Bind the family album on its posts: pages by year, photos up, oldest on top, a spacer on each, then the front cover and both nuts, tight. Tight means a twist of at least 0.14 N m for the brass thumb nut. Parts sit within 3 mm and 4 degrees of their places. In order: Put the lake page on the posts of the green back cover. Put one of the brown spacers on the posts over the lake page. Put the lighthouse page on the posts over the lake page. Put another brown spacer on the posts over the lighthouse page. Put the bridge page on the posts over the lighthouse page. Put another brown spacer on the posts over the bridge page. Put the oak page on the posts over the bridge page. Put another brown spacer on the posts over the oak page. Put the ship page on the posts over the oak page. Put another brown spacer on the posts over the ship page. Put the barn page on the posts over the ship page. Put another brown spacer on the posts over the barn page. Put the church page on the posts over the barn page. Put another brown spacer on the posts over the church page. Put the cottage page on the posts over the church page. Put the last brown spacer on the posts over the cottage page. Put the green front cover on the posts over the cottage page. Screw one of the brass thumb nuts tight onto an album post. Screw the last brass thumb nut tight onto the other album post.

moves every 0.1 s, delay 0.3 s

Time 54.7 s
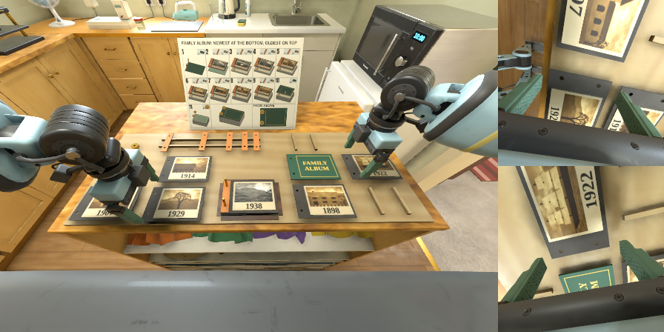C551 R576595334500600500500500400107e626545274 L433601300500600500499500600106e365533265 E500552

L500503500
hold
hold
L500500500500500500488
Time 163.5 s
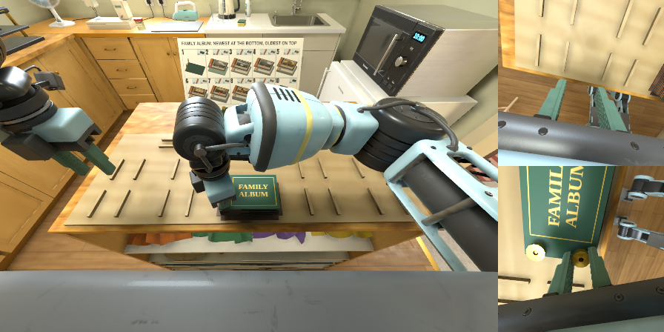C551 R481592298501600499516499401022e557547305 L422569301500600500600500502042e360528256 E500552

R499502501502558500500
R499502501502558500500
R499502501502558500500
R499502501502557500500
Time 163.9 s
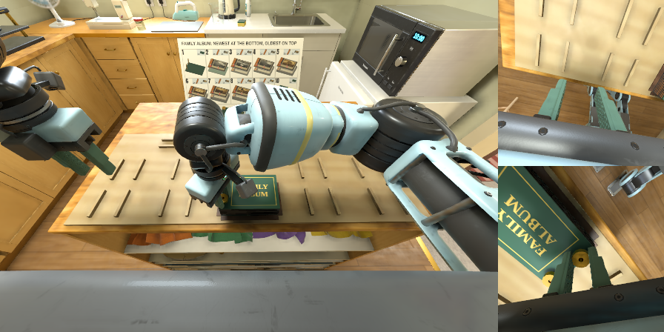C551 R481592298500600499428499430022e557547305 L422569301500600501600500502042e360528256 E500552

R500502501502558499500
R500502501502558499500
R500502501502558499500
R500502500502558499500
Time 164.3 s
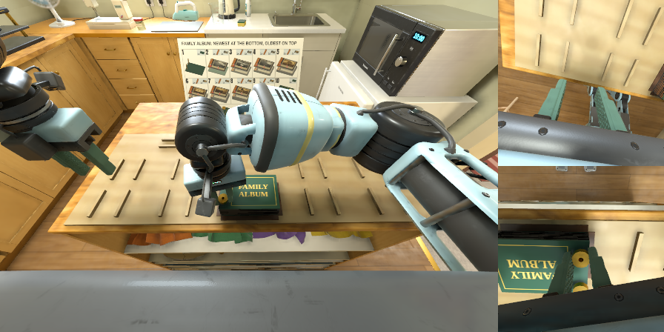C551 R481592298499600499400499508022e558549305 L422569301500600500600500502042e360528256 E500552

R500502500502558500500
R500502500502549500500
R500502500501527500500
hold
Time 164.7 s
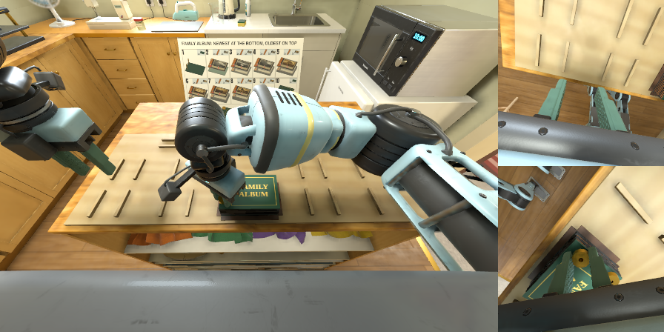C551 R481593298499600500440500580022e557550305 L422569301500600500600500502042e360528256 E500552

R500502500500501500500
hold
hold
R500500500
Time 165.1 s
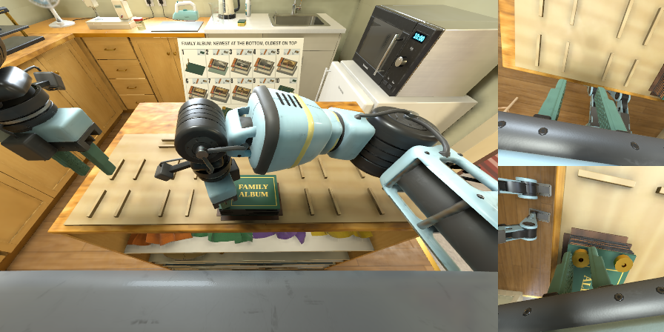C551 R481593298500600500461500592022e557550304 L422569301500600500600500502042e360528256 E500552

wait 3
R500500500500500500514
R500500500500500500509
hold
hold
R500500500500499500500
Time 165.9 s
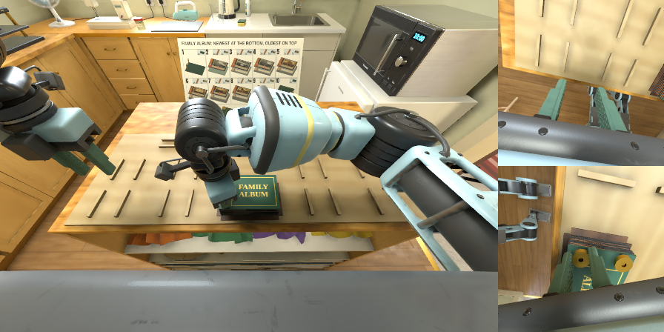C551 R481593298500600500461500592031e557550305 L422569301500600500600500502042e360528256 E500552

R500501500500481500500e501488501
R500501500499458500500
R500501500499446500500e502490501
R500501500498444500500
R500499500498443500500
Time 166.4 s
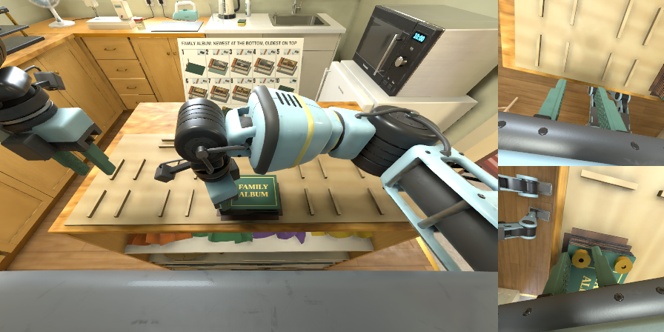C551 R481593298500600501443499582031e558547305 L422569301500600500600500502042e361528256 E500552

R499498500499443500500
R499499500499442500500
R500500500499442500500
R500500500499443500500
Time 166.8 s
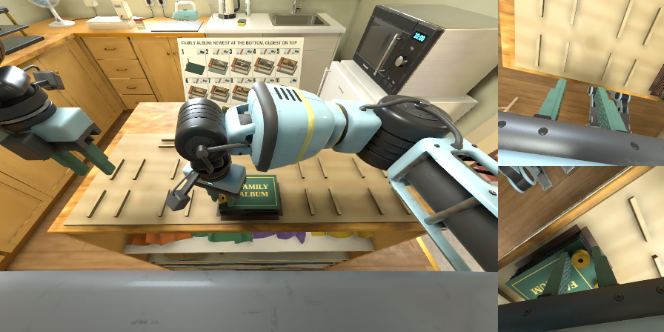C551 R480592298500600499401500513031e558545305 L422569301500600500600500502042e361527256 E500552

R500500501499443500500
R500500500498442500500
R500500500498443500500
R500500500499443500500
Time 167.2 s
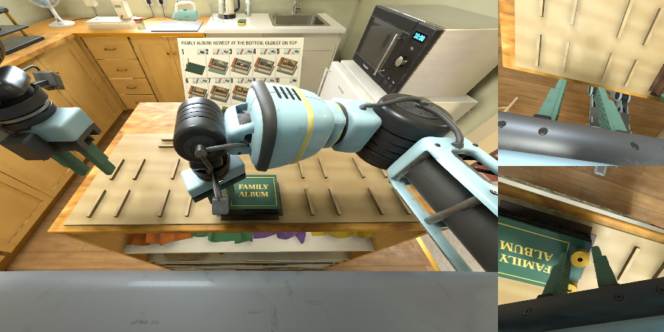C551 R480592298500600500426500433031e557545305 L422569301500600500600500502042e360527256 E500552

R500500500499442500500
R500500500498442500500
R500500500498442500500
R500500500499443500500
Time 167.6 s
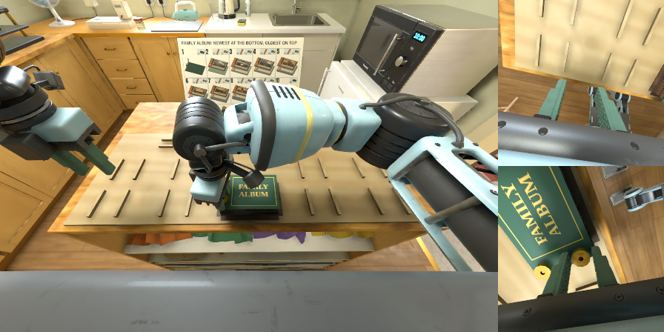C551 R480592298500600500512500401031e557544305 L422569301500600500600500502042e361527256 E500552

R500500500499443500500
R500500500498443500500
R500501500498443500500
R500501500499443500500
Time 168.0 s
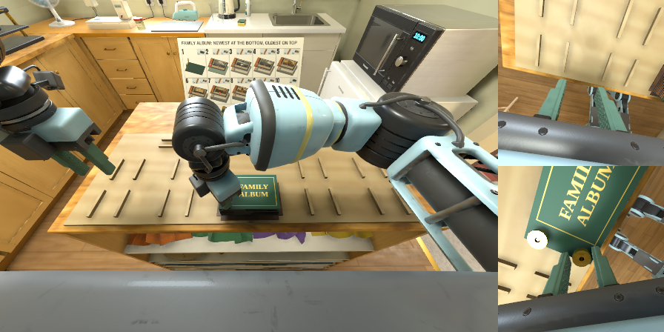C551 R480592298500600500577500436031e557544305 L422569301500600500600500502042e361527256 E500552

R500500500499442500500
R500499500499442500500
R500500500498443500500
R500500500498443500484
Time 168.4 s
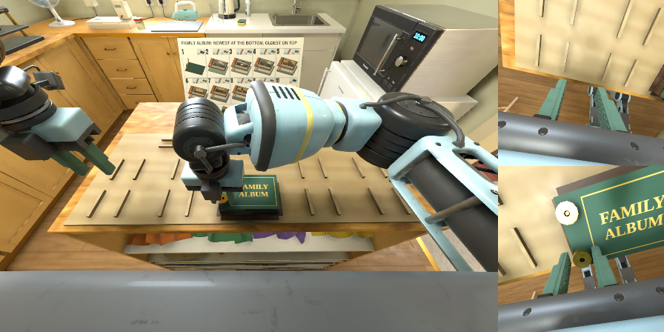C551 R480592298500600501599500516031e557544305 L422569301500600500600500502042e361527256 E500552

R500500501499457500500
R500500500500481500500
R500500500
hold
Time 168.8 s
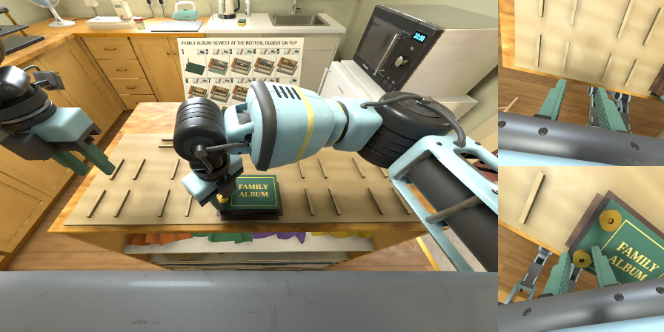C551 R480592298500600500550500587024e558544305 L422569301500600500600500502042e360527256 E500552

R500500500500515500500
R500500500501538500500
R500500500502553499500
R500500500502556499500
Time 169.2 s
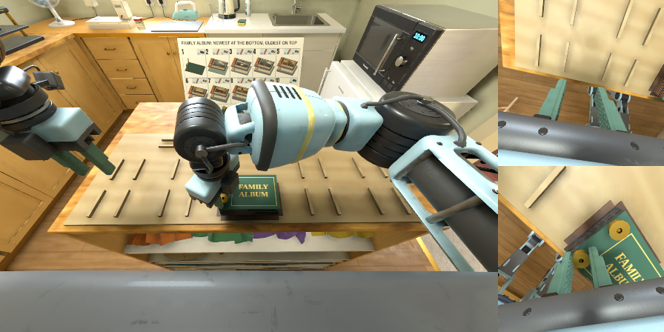C551 R480592298500600500549500587023e558544305 L422569301500600500600500502042e361527256 E500552

R500500500501557500500
R500500500501558500500
R500500500501558500500e500497500
R500500500502557500500
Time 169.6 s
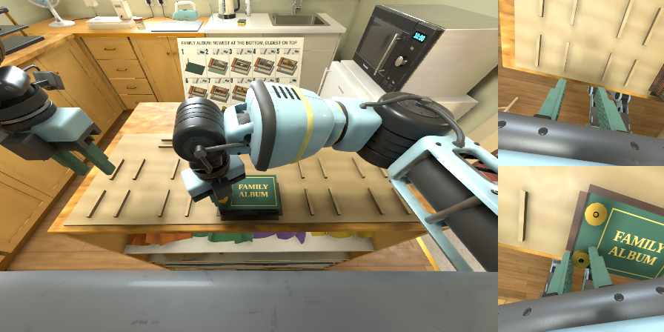C551 R481592298500600500598500519023e557545305 L422569301500600500600500502042e360527256 E500552

R499500500502557500500
R499500500502557500490
R500500500502558500500
R500500500502557500500
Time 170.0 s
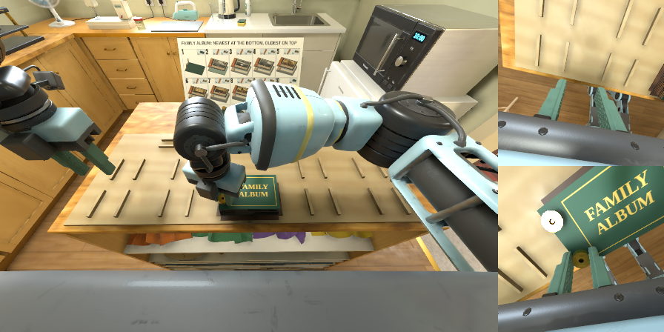C551 R481592298501600500578499438023e557544305 L422569301500600500600500502042e360528256 E500552

R500500500502557500500
R500500500502558501500
R500500500502558500500
R500500500502557500500
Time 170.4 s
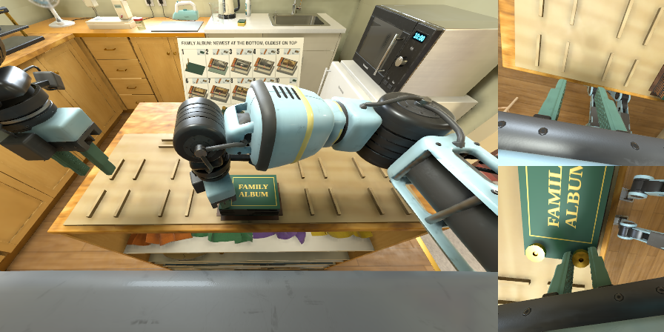C551 R481592298501600499505499400022e557545305 L422569301500600500600500502042e360527256 E500552

R500500500502557500500
R499500500502558500500
R499500500502558499500
R499500500502558499500
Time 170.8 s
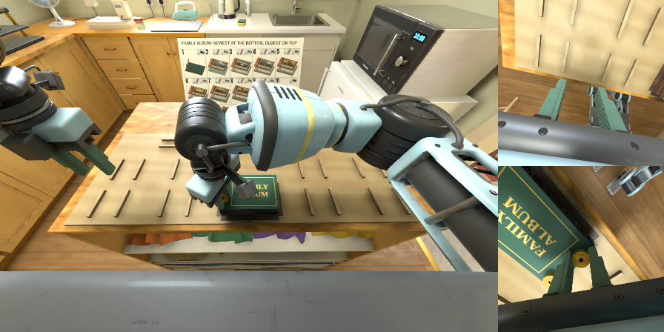C551 R481592298499600499435499424022e558546305 L422569301500600500600500502042e361527256 E500552

R500500500502557499500
R500500500501557500500e499498500
R499501500501557500500
R499501500502557500500
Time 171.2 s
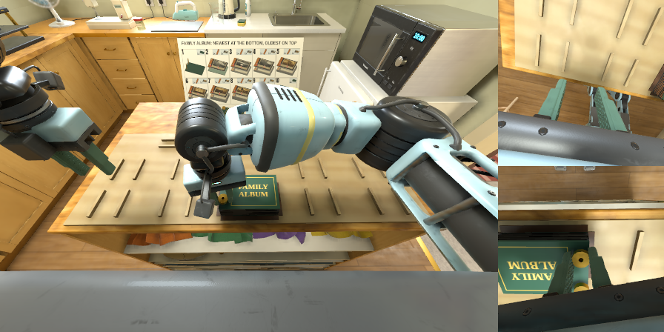C551 R481592298499600500401499510022e558546305 L422569301500600500600500502042e360527256 E500552

R499500500502558500500
R499500500501547500500
R499500500500525500500
hold
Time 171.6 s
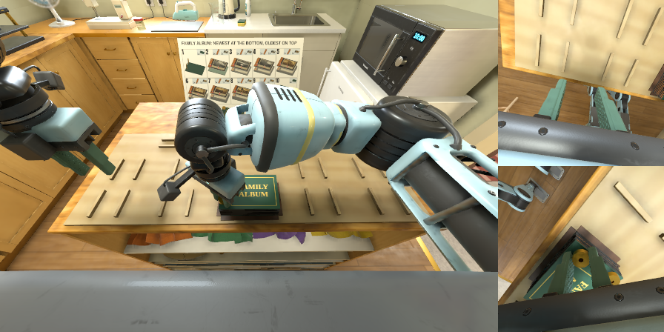C551 R480593298499600500434499575022e558546305 L422569301500600500600500502042e360528256 E500552

hold
R499500500500499500514
R499500500500499500509
hold
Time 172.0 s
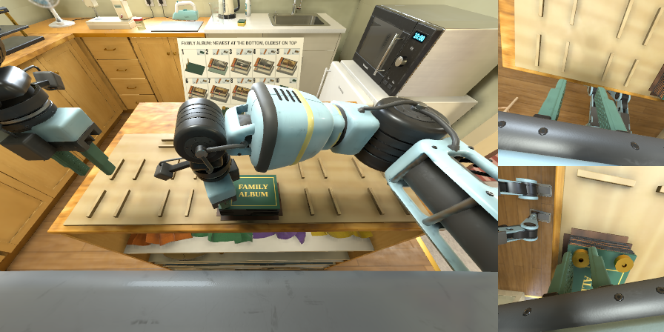C551 R480593298500600500462500592022e557546305 L422569301500600500600500502042e360527256 E500552

hold
R501500500500497500500
R501501500500479500500
R500501500499457500500
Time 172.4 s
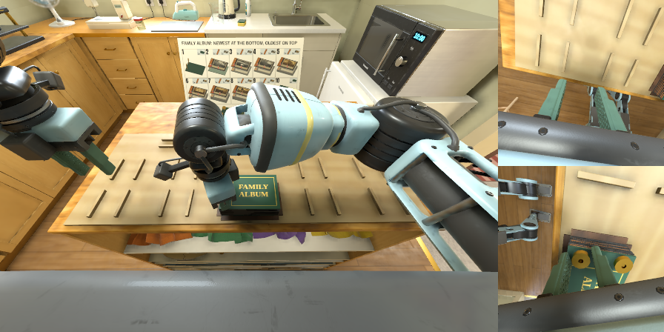C551 R480593298500600500461500592031e557546305 L422569301500600500600500502042e361527256 E500552

R500500500499445500500
R500499500499443500500
R500500501499443500500
R500500501498443500500
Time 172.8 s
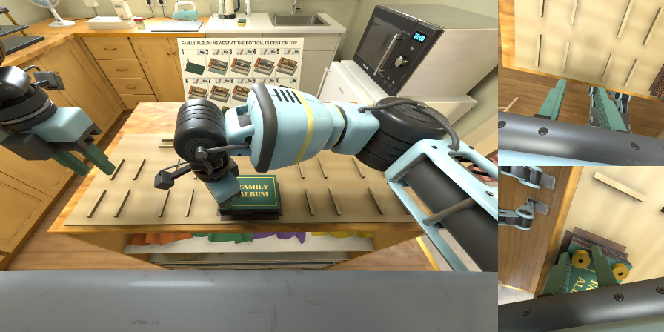C551 R480593298500600500427500568031e557546305 L422569301500600500600500502042e361527256 E500552

R500500500498442500500
R500500500499442500500
R500500500499443500500
R500500500499443500500
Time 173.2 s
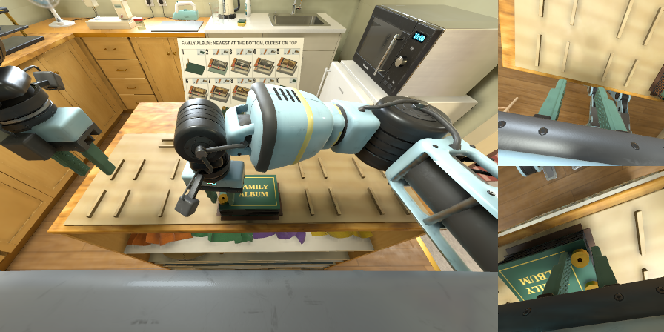C551 R480593298500600499401500489031e557546305 L422569301500600500600500502042e361527256 E500552

R500500500498442500500
R500500500498443500500
R500500500498443500500
R500500500499443500500
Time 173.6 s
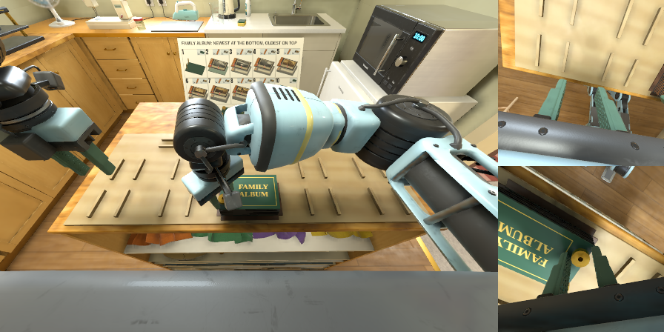C551 R480593298500600500453500412031e557545305 L422569301500600500600500502042e361527256 E500552

R500500500499442500500
R500500500498442500500
R500500500498443500500
R500500500498443500500
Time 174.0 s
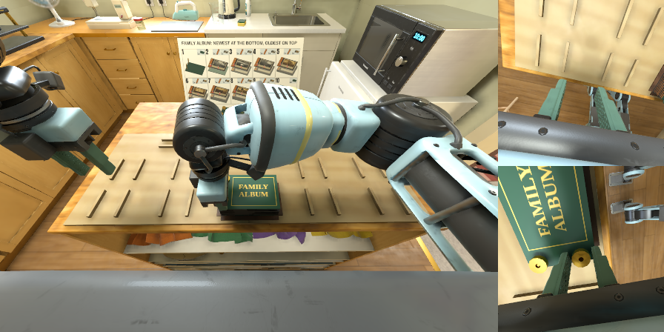C551 R480593298501600500535500407031e557545305 L422569301500600500600500502042e361527256 E500552

R500500500499442500500
R500500500499442500500
R500500500498443500500
R500500500498443500500
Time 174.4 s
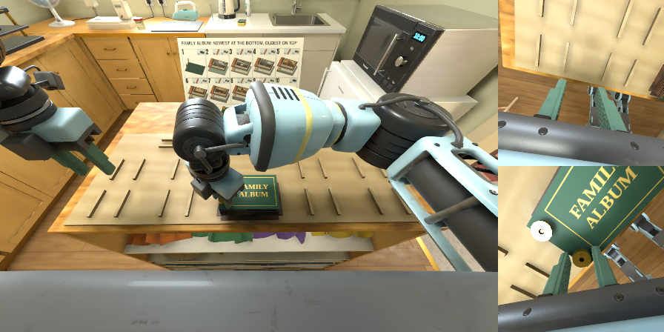C551 R480593298501600500594500466031e557545305 L422569301500600500600500502042e361527256 E500552

R500500500498442500500
R500500500499442500500
R500500500499444500484
R501500500499460500500
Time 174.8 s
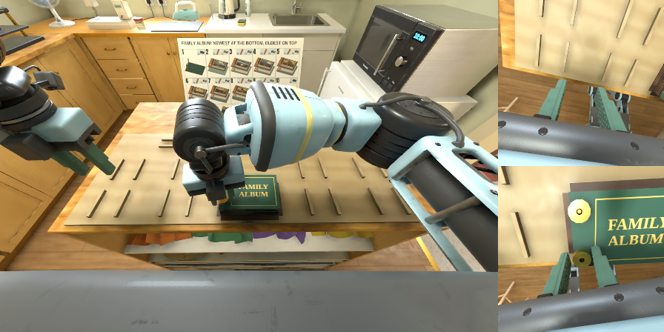C551 R480593298500600500587500549031e557544305 L422569301500600500600500502042e361527256 E500552

R500500500499482500500
hold
R500500500500501500500
R500500500501518500500
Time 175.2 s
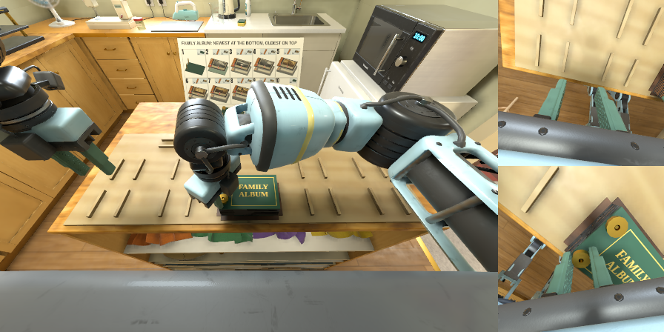C551 R480593298500600500547500588024e558544305 L422569301500600500600500502042e361527256 E500552

R500500500501540500500
R500500500501553500500
R500500501502557500500
R500500500502557500500e500497500
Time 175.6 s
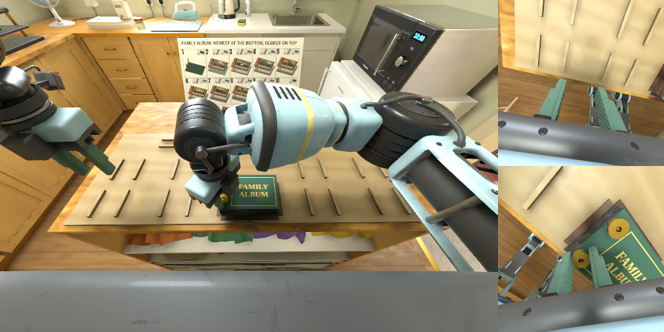C551 R480593298500600500569500572024e558544305 L422569301500600500600500502042e361527256 E500552

R500500500502558500500
R500500500501558499500
R500500500501557500500
R500500500501557500500
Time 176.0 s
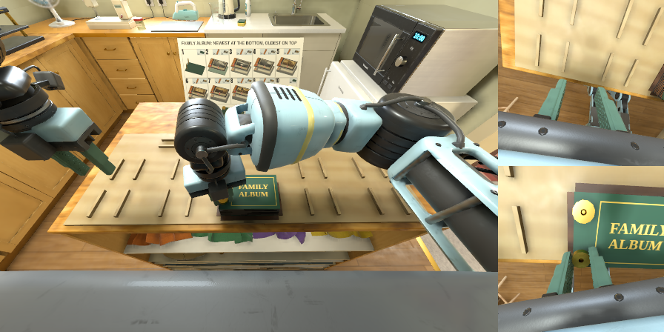C551 R481593298500600500600500506024e558544305 L422569301500600500600500502042e360527256 E500552

R500500500501557500500
R500500500502558500500
R500500500502557500500
R500500500502557500500
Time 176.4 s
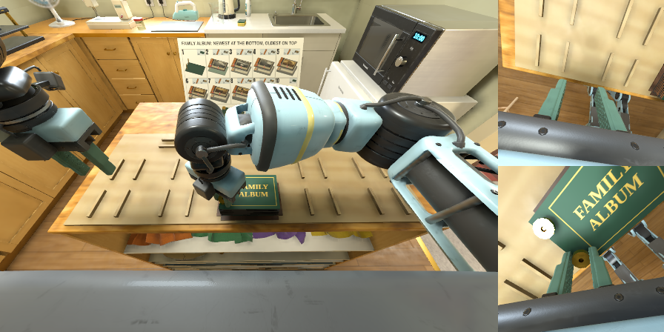C551 R481593298500600499570499428024e558545305 L422569301500600500600500502042e360528256 E500552

R500500500502558500500
R500500500502557500500
R500500500502557500500
R500500500502558500500e500497500
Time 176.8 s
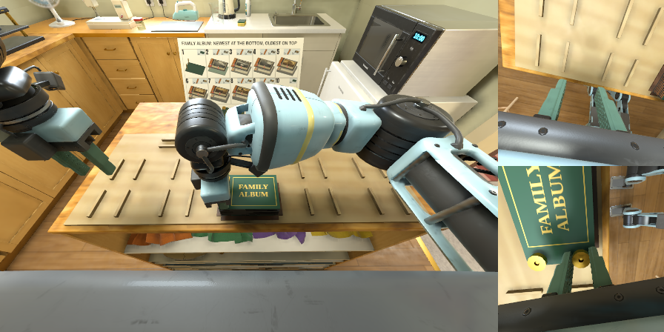C551 R481593298500600499491499400024e558546305 L422569301500600500600500502042e360528256 E500552

R500500500501558499500
R500500500501557499500
R500500500502557499500
R500500500502558500500
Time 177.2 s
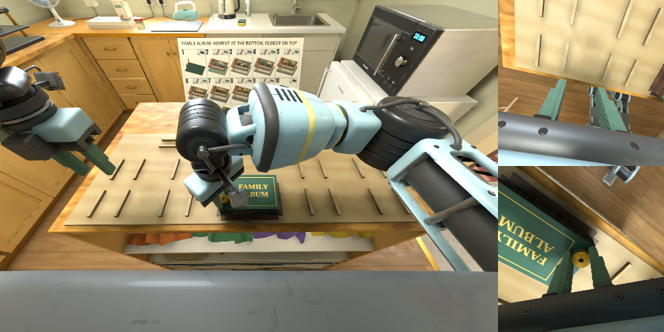C551 R481593298499600499413499451024e558546305 L422569301500600500600500502042e360528256 E500552

R500500500501558500500
R500500500501558500500
R500500500501557499500
R500500500501557499500
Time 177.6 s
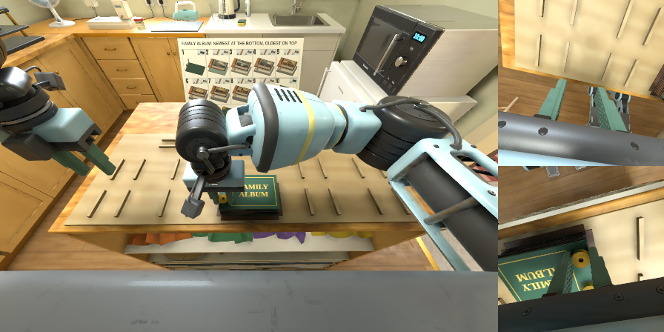C551 R481593298499600500403499523023e558546305 L422569301500600500600500502042e361528256 E500552

R500500500501545500500
R500500500501522500500
hold
hold
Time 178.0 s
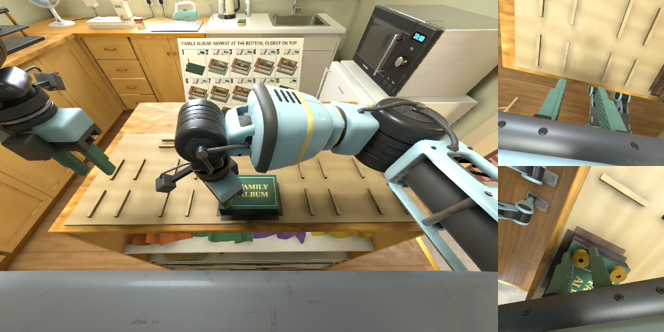C551 R481593298500600500451500587023e558547305 L422569301500600500600500502042e361528256 E500552

R500500500500500500490
R500500500500500500515
R500500500500500500508
hold
R500500500500485500500
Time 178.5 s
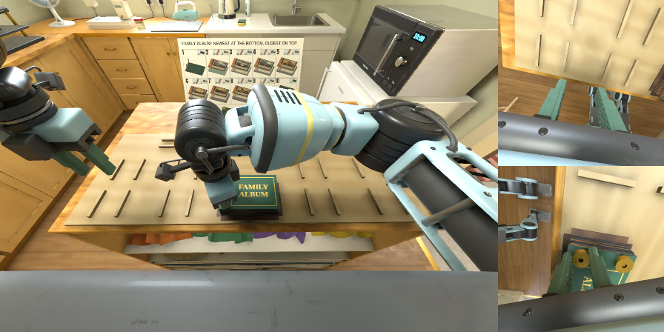C551 R481593298500600500461500592023e558547305 L422569301500600500600500502042e360528256 E500552

R500500500499462500500
R500500500499447500500
R500500501499443500500
R500500501499443500500
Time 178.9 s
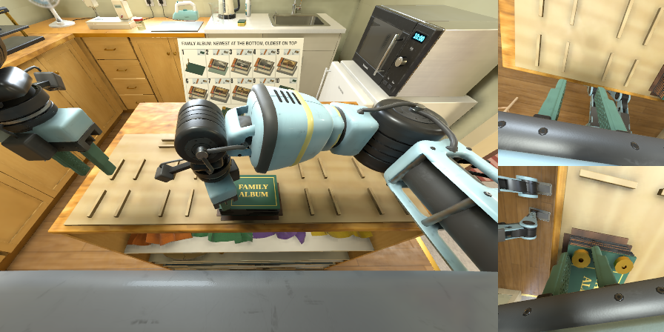C551 R481593298500600500447500585031e558547305 L422569301500600500600500502042e360528256 E500552

R500500500498443500500
R500500500498442500500
R500500500499443500500
R500500500499443500500
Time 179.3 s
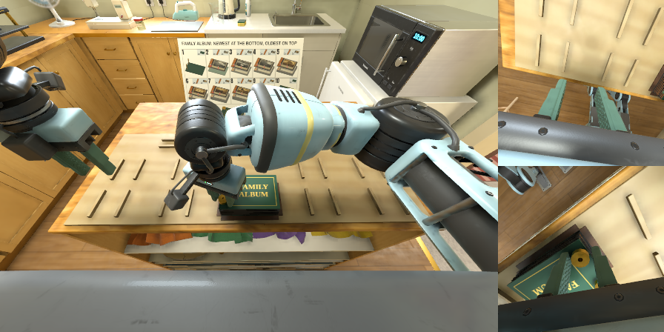C551 R480593298500600500400500506031e558546305 L422569301500600500600500502042e360528256 E500552

R500500500498442500500
R500500500498442500500
R500500500499443500500
R500500500499443500500
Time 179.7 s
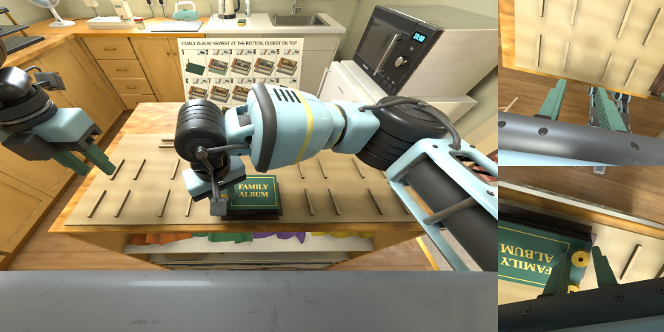C551 R481593298500600500423500436031e557546305 L422569301500600500600500502042e360528256 E500552

R500500500498443500500
R500500500498443500500
R500500500498442500500
R500500500499442500500
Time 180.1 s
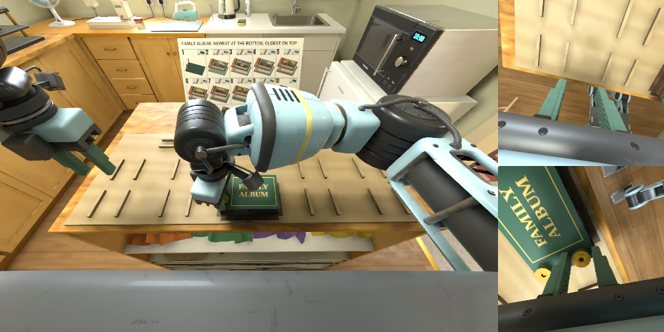C551 R481593298501600500498500400031e557545305 L422569301500600500600500502042e360528256 E500552

R500500500499443500500
R500500500498443500500
R500500500498443500500
R500500500498443500500
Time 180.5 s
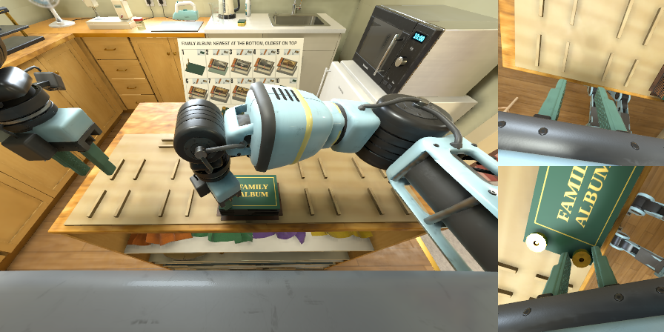C551 R480593298500600500574500433031e557545305 L422569301500600500600500502042e360528256 E500552

R500500500499443500500
R500500500499442500500
R500500500499442500500
R500500500498443500500
